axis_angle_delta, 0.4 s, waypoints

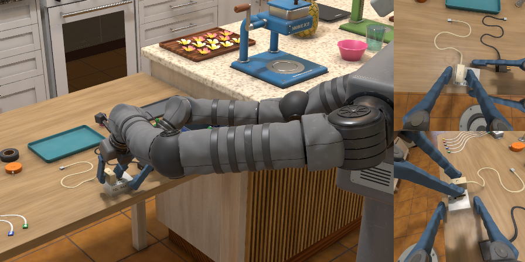R 734 113 31, 28 71 -64, 93 -37 -1, 75. L 753 164 60, 46 -19 -87, -38 -93 0, 38. Camera -322 1358 1009, 49 -74 -46, -84 -55 0

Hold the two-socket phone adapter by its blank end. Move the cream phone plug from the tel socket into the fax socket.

right position: 0.1 0.2 -0.2; rotation: -0.58 -0.50 -0.64 0.2; gripper: 3.5
left position: 0.2 0.0 -0.2; rotation: 0.11 -0.82 0.56 0.1; gripper: 0.0
